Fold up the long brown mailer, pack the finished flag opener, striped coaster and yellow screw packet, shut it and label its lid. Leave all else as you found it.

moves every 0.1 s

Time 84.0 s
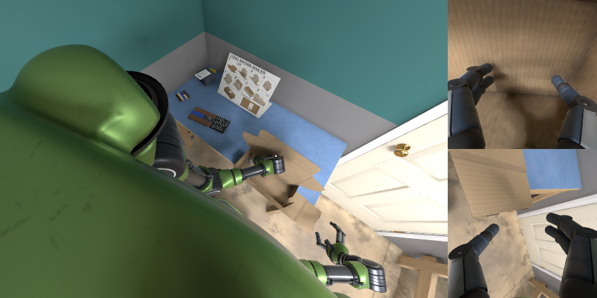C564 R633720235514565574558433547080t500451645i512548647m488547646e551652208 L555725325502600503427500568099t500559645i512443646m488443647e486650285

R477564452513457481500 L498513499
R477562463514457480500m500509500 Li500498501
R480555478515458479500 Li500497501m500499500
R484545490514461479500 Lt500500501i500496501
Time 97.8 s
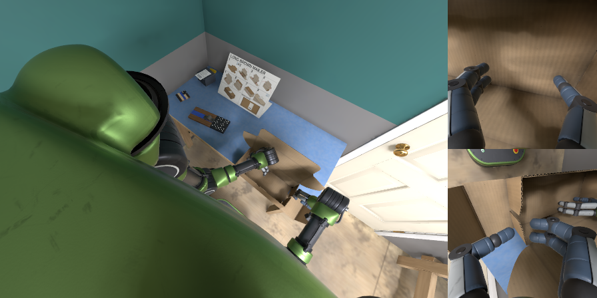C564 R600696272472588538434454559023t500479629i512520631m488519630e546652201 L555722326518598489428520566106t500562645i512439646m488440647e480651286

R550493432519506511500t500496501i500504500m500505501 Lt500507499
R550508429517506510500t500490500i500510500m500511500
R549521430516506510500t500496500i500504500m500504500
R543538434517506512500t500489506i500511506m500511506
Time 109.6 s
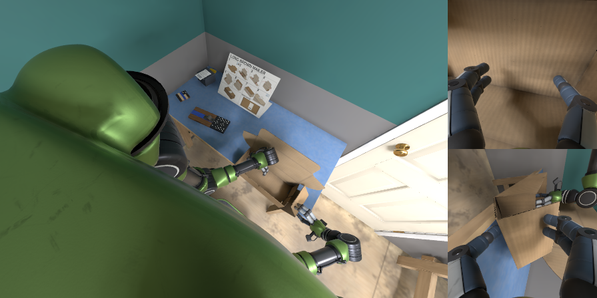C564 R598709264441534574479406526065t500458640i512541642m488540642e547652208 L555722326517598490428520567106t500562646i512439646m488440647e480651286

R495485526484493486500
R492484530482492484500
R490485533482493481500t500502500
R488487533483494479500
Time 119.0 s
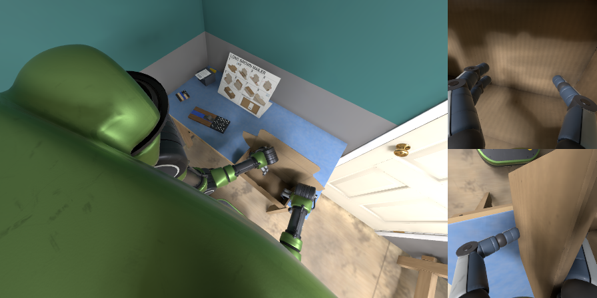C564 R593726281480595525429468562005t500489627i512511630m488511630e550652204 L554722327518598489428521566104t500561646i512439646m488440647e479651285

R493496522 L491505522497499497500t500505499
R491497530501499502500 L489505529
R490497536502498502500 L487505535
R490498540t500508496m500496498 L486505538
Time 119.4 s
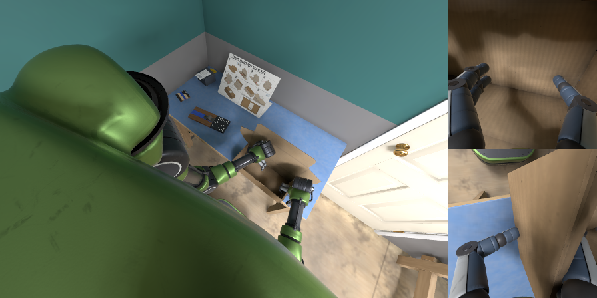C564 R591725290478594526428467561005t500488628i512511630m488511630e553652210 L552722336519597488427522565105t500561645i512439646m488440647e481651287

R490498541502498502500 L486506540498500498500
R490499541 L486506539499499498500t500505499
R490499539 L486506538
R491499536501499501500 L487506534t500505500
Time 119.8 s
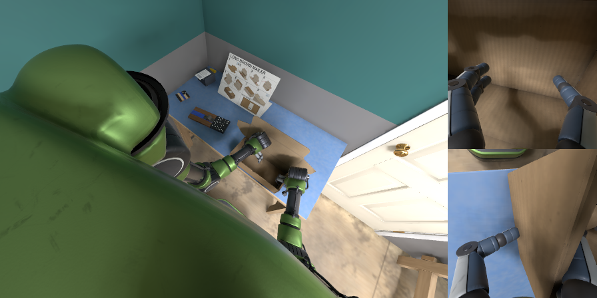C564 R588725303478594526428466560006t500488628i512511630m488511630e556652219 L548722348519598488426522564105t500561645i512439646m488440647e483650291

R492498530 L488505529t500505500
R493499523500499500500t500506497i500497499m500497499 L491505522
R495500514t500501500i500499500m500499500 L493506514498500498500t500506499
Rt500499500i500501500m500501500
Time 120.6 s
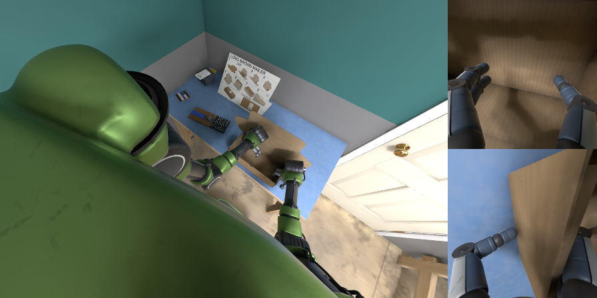C564 R587725310477594526427466560016t500483628i512516630m488516630e558650227 L546722355518598488426522564106t500562646i512439646m488440647e485650294

hold
Ri500508500m500508500
Rt500497501
hold
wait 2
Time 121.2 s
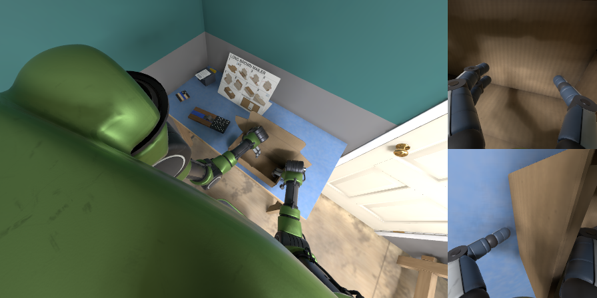C564 R587725310477594526427466560036t500473630i512526630m488526630e558650226 L546722355518598488426522564106t500562646i512439646m488440647e485650294

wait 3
R498488500499500498500t500496500i500504501m500504501 L499492498500501495500t500507498i500499500m500498500
R496476500498500497500 L500478497503501493500
R496458500497500496500t500495500i500504500m500505500 L502457495507501490500t500506499
R496447495496500496500i500503500m500503500 L503440493511500489500t500499501i500499500
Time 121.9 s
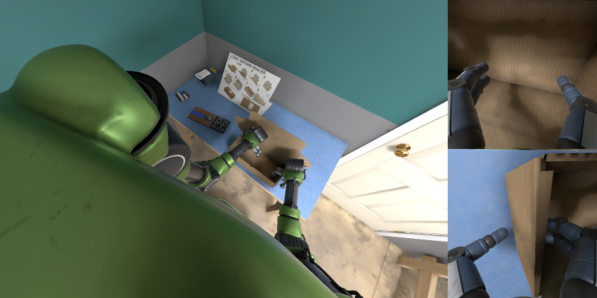C564 R586719309479595524427469560043t500469630i512530631m488530631e557650224 L547717353523597491428524565113t500568644i512438646m488438647e481650290

R495447475497500497500 L502430493514500488500t500496501
R494456452i500501500 L497429492515501488500t500493501i500504500m500503500
R493471431500499499500 L479441484511508496500t500493501i500504500
R493481420 L460459473507515506500t500497501i500502501
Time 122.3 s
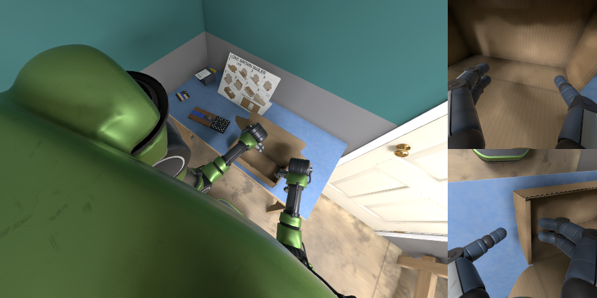C564 R584704299482596522426472561047t500468630i512531631m488531631e554652215 L546695352535594504431522569105t500562645i512440646m488440647e473652283

R493487414 L442481463503517512500t500492501i500506501m500507501
R493488413499500500500 L432498458501516514500t500493500i500505500m500505500
R493488415 L427510456500513512500t500491500i500504500m500505500
R493487420 L427516455500512511500i500506499m500507499
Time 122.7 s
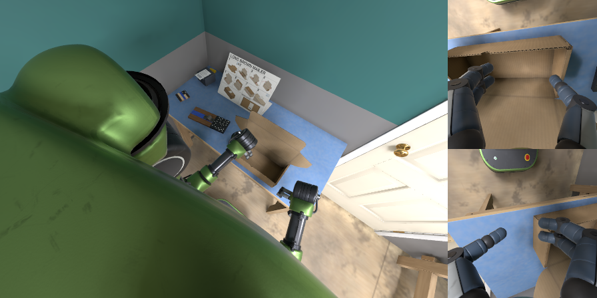C564 R582700272482596522425472560047t500468630i512531631m488531631e545651191 L527692340523597502443512581092t500554646i512445647m488446647e458651271

R494488434 L427518455500511510500i500504500m500504500
R496490450 L428519455500511509500t500493500i500507500m500508500
R497494470 L428520455501510509500t500496499
L428520456501510509500t500494498i500508497m500509496
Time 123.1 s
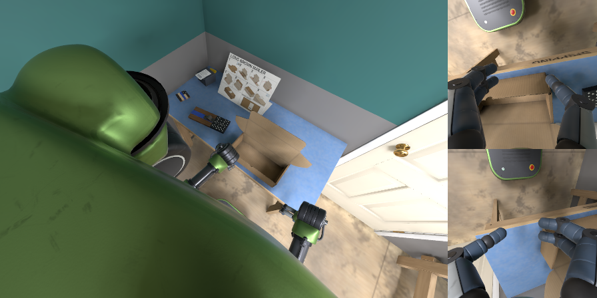C564 R581697254482596522426472561047t500468630i512531631m488531631e536646178 L504698327513599500452506587078t500547646i512452647m488453647e440644255

L430519457501510509500t500494495i500510492m500505497
L434517459500510509500t500494494i500507494m500506494
L445514465500508508500t500495493i500505493m500504493
L458510473500507506500t500495493i500503495m500504493
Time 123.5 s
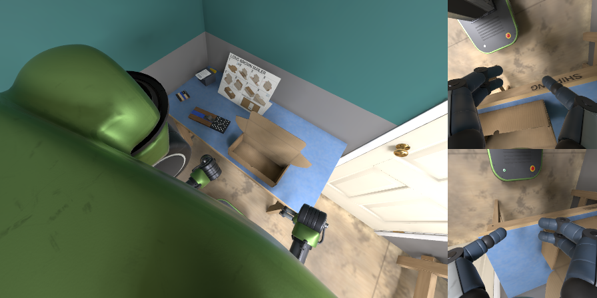C564 R581697253482596522425472561047t500468630i512531631m488531631e535645177 L482704314503600500461501592061t500540639i512462639m488462640e426632239

L475505484500504504500t500497499i500502499m500501500
R501500500 Lt500493499i500505499m500504500
L496501498t500498499i500501499m500501499
Lt500496498i500503499m500503498
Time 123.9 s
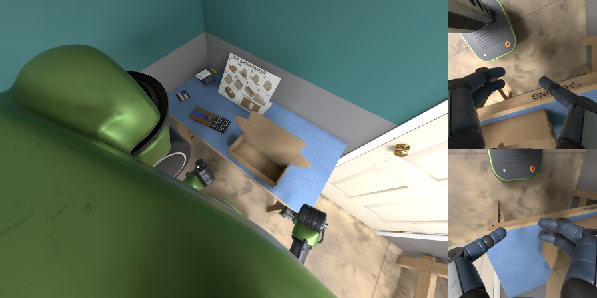C564 R581697253482596522425472561047t500468630i512531631m488531631e535645177 L476705310500600500464500593051t500534636i512466637m488466638e423627235

Lt500495498i500503499m500504498
Lt500503499i500498500m500499499
Li500497499
hold
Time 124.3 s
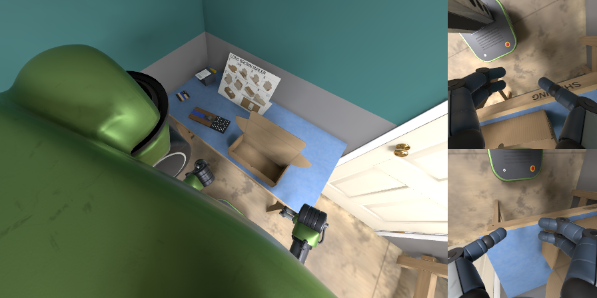C564 R581697253482596522425472561047t500468630i512531631m488531631e535645177 L475705310500600500464500593052t500535635i512466636m488466636e423627234

R501500500
Li500499500
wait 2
Lm500499500
Lt500505504i500495504m500494503
Lt500518510i500483510m500483509
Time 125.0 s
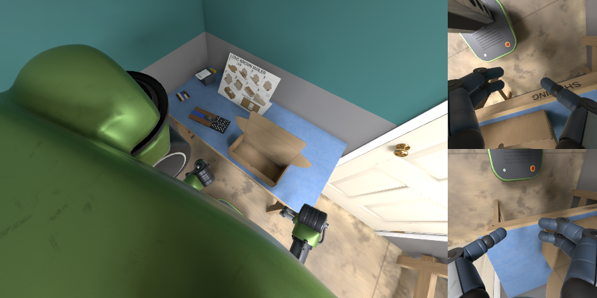C564 R581697253482596522425472561047t500468630i512531631m488531631e535645177 L476705310500600500464500593058t500538636i512463636m488463637e423627234

Lt500526511i500472511m500471511
Lt500531506i500474507m500474507
Li500479502m500479502
hold
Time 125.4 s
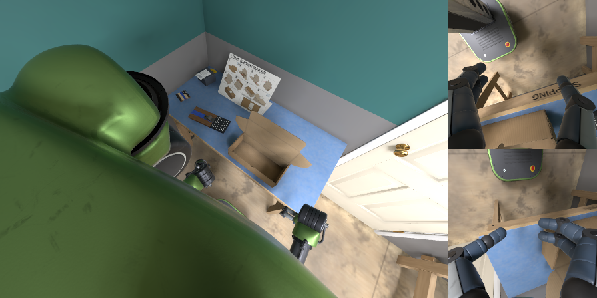C564 R581697253482596522425472561047t500468630i512531631m488531631e535645177 L476705310500600500464500593124t500572646i512431647m488431647e423627234

Li500495499
Lt500501500
hold
Rt500494505i500505505m500505505
Rt500481514i500518514m500518514
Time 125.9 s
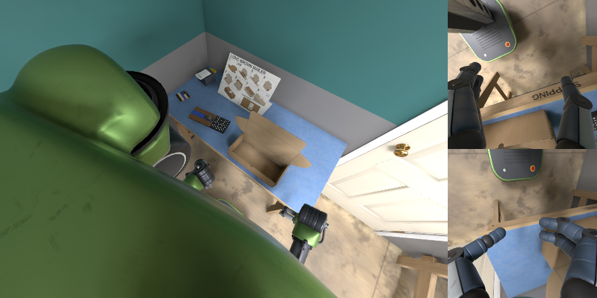C564 R581697253482596522425472561054t500464633i512535634m488535634e535645177 L476705310500600500464500593126t500575645i512426646m488426647e423627234

Rt500467515i500533515m500533515
Rt500468510i500535509m500535509
hold
Ri500510500m500510500
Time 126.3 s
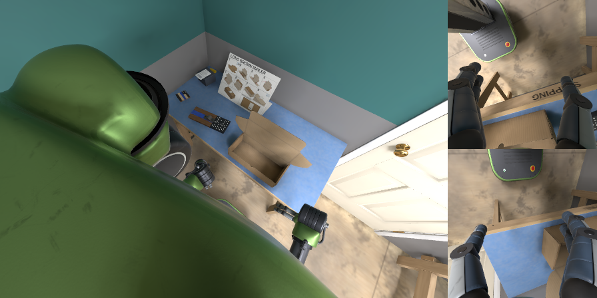C564 R581697253482596522425472561126t500429646i512572646m488573646e535645177 L476705310500600500464500593126t500575645i512426646m488426647e423627234

Rt500495499i500503500m500503500
hold
hold
Rt500499500 B500504497
B500510492
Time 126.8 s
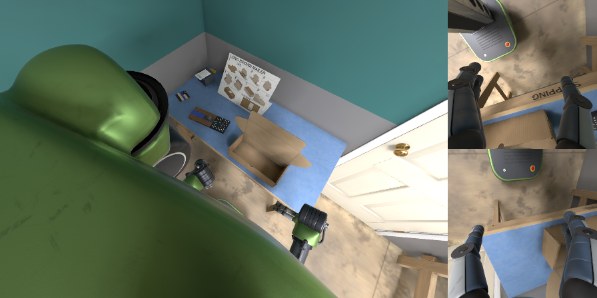C564 R581697253482596522426472561126t500425645i512574646m488574647e535645178 L475705310500600500464500593126t500575645i512426646m488426647e423627234

B499517486
B499524480
B499531473
R498500501 B499537468
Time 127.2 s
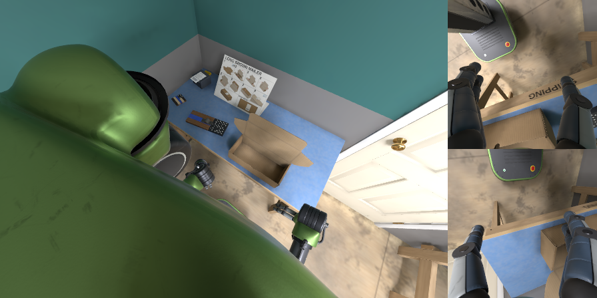C564 R581697253482596522426472561126t500425645i512574646m488574647e536645178 L475705310500600500464500593126t500575645i512426646m488426647e424627233

R499500501 B498543463
B499549458
B499554454
B499558450
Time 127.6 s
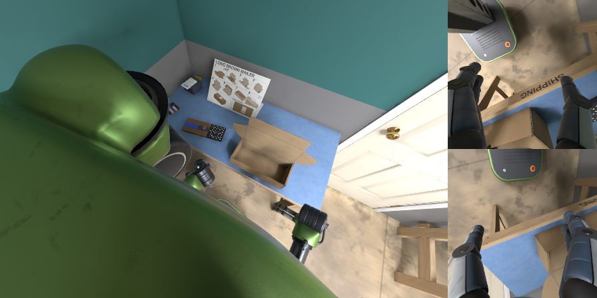C564 R581697253482596522425472561126t500425645i512574646m488574647e538645177 L475705310500600500464500593126t500575645i512426646m488426647e425627232

B499562447
B500566443
B500569441
B500570440
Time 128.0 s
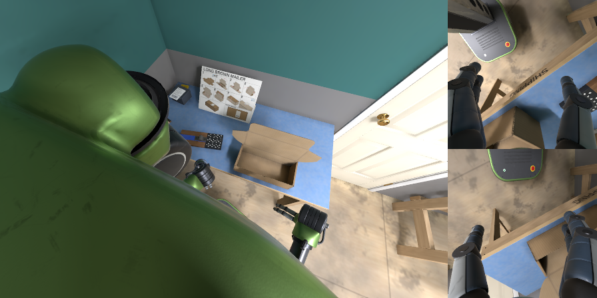C564 R581697253482596522425472561126t500425645i512574646m488574647e539645177 L476705310500600500464500593126t500575645i512426646m488426647e426627231

B500571440
B500572439
B499572439
L501500501 B499570439
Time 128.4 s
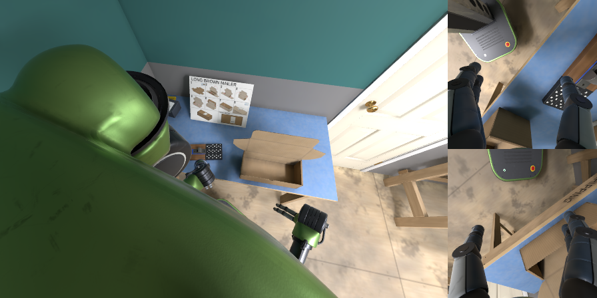C564 R581697253482596522425472561126t500425645i512574646m488574647e539645176 L476705310500600500464500593126t500575645i512426646m488426647e426627231

B500568441
B500565444
B499562447
B499559450
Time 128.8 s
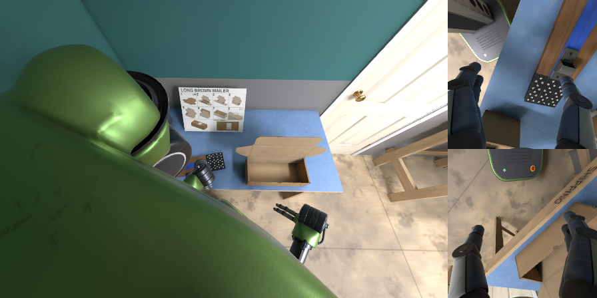C564 R582697253482596522425473561126t500425645i512574646m488574647e539645176 L476705310500600500464500593126t500575645i512426646m488426647e426627231

B499555453
B499549458
B499543463
B499537468
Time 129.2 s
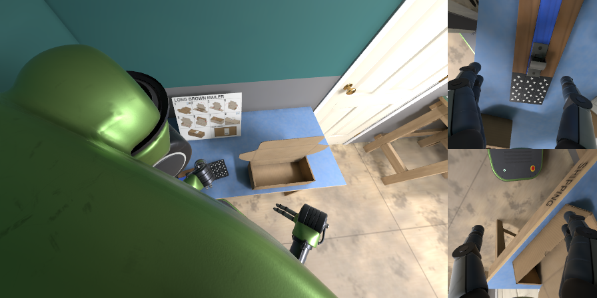C564 R582697253483596522425473561126t500425645i512574646m488574647e538645176 L476705309500600500464500593126t500575645i512426646m488426647e426627232

B499531473
B499524479
B499517486
B499510492
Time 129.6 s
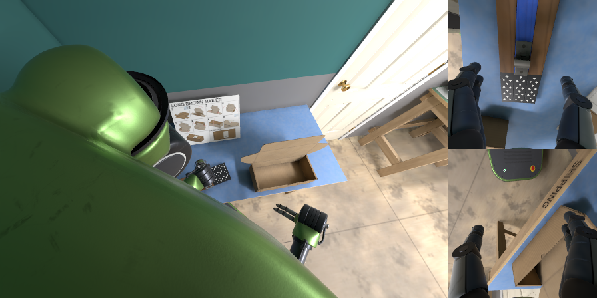C564 R582697252482596522425473561126t500425645i512574646m488574647e536645177 L476705309500600500464500593126t500575645i512426646m488426647e424627233

hold
hold
hold
hold
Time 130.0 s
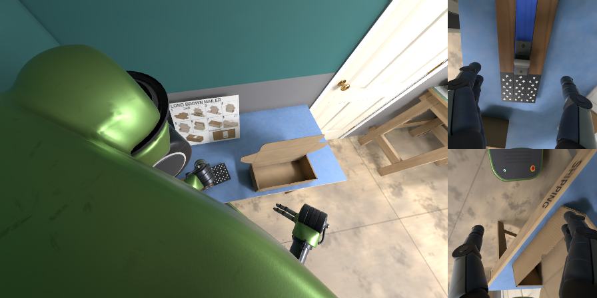C564 R581697253482596522426472561126t500425645i512574646m488574647e534645178 L475705310500600500464500593126t500575645i512426646m488426647e423627235

hold
hold
L496496497500499500500t500497500i500503500m500503500
L493493494t500497501i500503501m500502500
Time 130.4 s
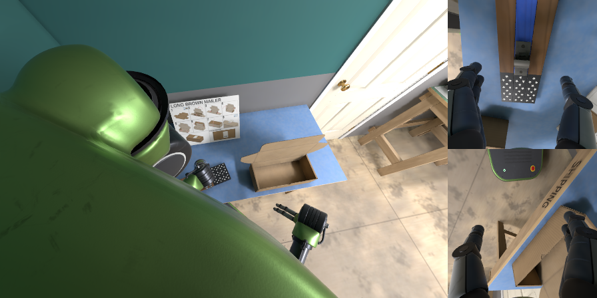C564 R581697253482596522425472561126t500425645i512574646m488574647e535645177 L475705309500600500464500593126t500573646i512428647m488428647e423627234

L494496494t500492503i500506503m500506502
L496502496t500494500i500507500m500505500
L499505498t500491499i500510499m500510499
Lt500493498i500508498m500508498
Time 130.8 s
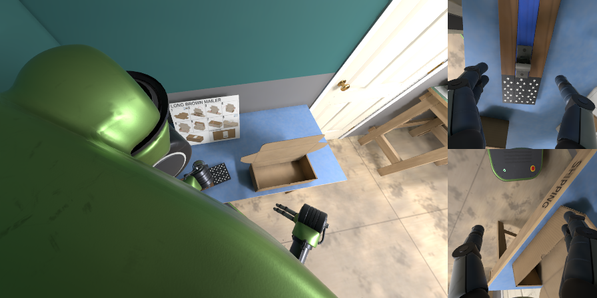C564 R581697253482596522425472561126t500425645i512574646m488574647e535645178 L474705308500600500463500593110t500564646i512438647m488437647e422625233

Lt500491499i500509499m500509499
Lt500490500i500511500m500511500
Lt500489500i500512500m500512500
Lt500489500i500512500m500511500
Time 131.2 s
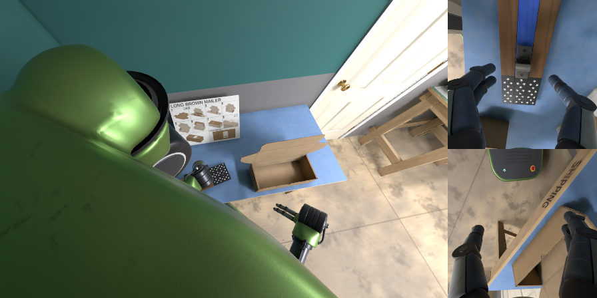C564 R581697253482596522425472561126t500425645i512574646m488574647e535645177 L474705308500600500464500593085t500552646i512450647m488450647e422625233

Lt500489500i500512500m500511500
Lt500489500i500512500m500512500
Lt500490500i500505500m500510500
Lt500496500i500505500m500505500
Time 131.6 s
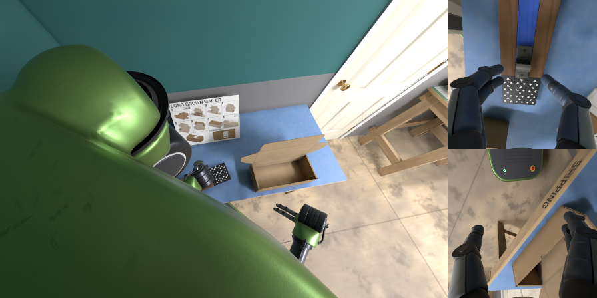C564 R581697253482596522425472561126t500425645i512574646m488574647e535645177 L474705308500600500464500593061t500539646i512461647m488462647e422625233

Li500502500
Lt500493498i500508499m500506499
L500503500t500497500i500502500m500502500
L502507500t500493499i500505499m500506499
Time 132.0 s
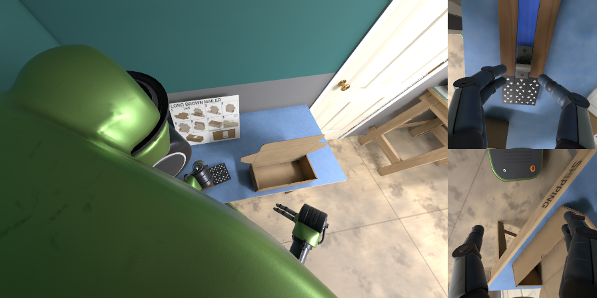C564 R581697253482596522425472561126t500425645i512574646m488574647e535645177 L474705308500600500464500593052t500535645i512466646m488466646e422626233

L503515500t500502500i500498500m500499500
L505523500m500498500
L504529500
L503532500
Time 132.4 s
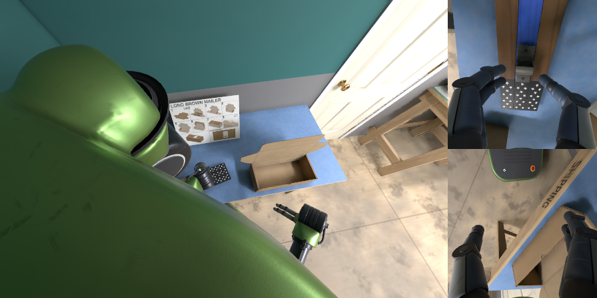C564 R581697253482596522425472561126t500425645i512574646m488574647e535645177 L475713308500600500464500593055t500537645i512465646m488465646e421628237

L501530500
L501524500
L501516500
hold
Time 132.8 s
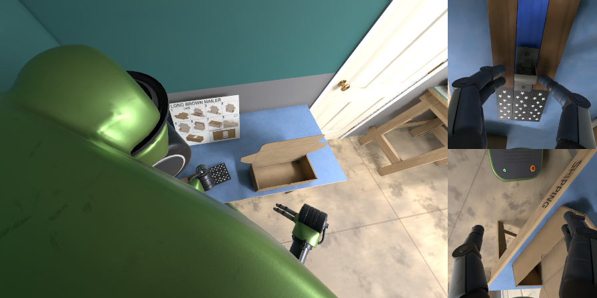C564 R581697253482596522425472561126t500425645i512574646m488574647e535645177 L475720308500600500464500593055t500537645i512465646m488465646e422630239

hold
L500501500
Lt500495500i500505500m500505500
hold
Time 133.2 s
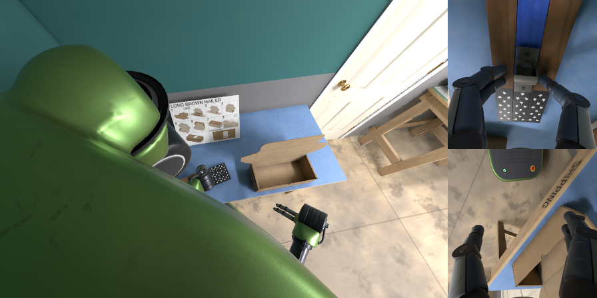C564 R581697253482596522425472561126t500425645i512574646m488574647e535645177 L475721308500600500464500593051t500535645i512467646m488466646e423630240

Lm500505500
Lt500496500i500504500m500505500
Lt500496500i500504500m500505500
Lt500496500i500504500m500505500
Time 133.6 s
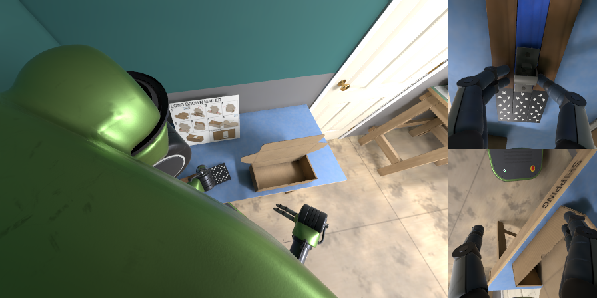C564 R581697253482596522425472561126t500425645i512574646m488574647e535645177 L475721308500600500464500593041t500530645i512472646m488472646e423630240

Lt500496500i500504500m500505500
Lt500501500i500504500m500505500
Li500504500m500505500
Li500504500m500505500
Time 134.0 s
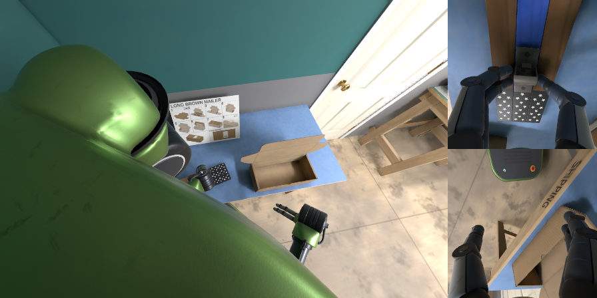C564 R581697253482596522425472561126t500425645i512574646m488574647e535645177 L475721308500600500464500593036t500530645i512476646m488478646e423630239

Li500504500m500504500
Li500504500m500504500
Li500504500m500505500
Li500504500m500499500
Li500504500m500499500
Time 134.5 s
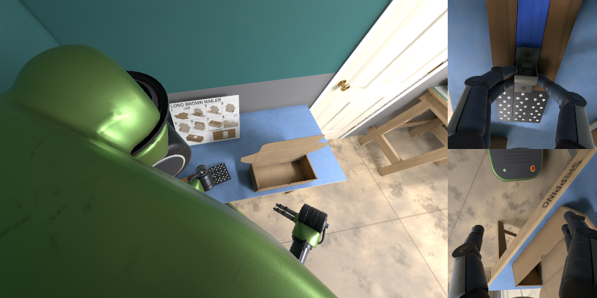C564 R581697253482596522425472561126t500425645i512574646m488574647e535645178 L475721308500600500464500593033t500531645i512481646m488481647e422630240

Lt500496500i500502500m500504499
Lt500486497i500509497m500512497
Lt500478493i500516494m500518494
Lt500477491i500518492m500519492
Lt500476491i500519492m500521492
hold
Li500519493
hold
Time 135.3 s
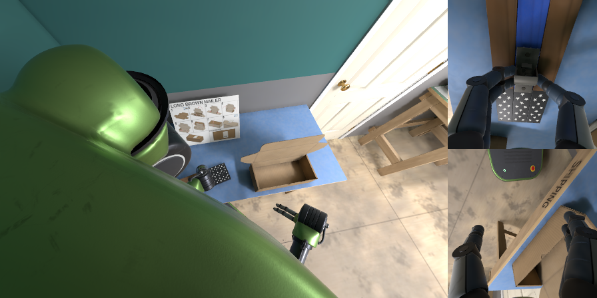C564 R581697253482596522425472561126t500425645i512574646m488574647e535645177 L475721308500600500464500593028t500528645i512482646m488483647e423630239

hold
L500493500
L501484498499500499500
L505471486493501493500
L512459472487501486500
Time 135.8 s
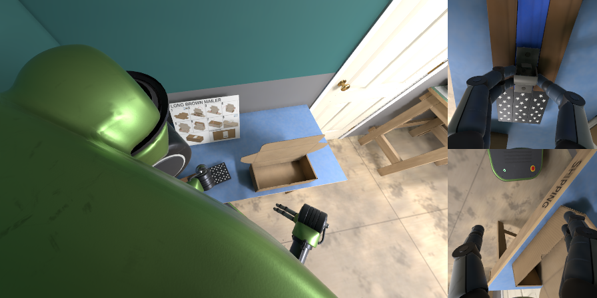C564 R581697253482596522425472561126t500425645i512574646m488574647e535645177 L476717307501600498464503593028t500528645i512482646m488482647e422629237

L524451466484501482500
L537450467485502481500
L548455475488502484500
L555462483491503488500
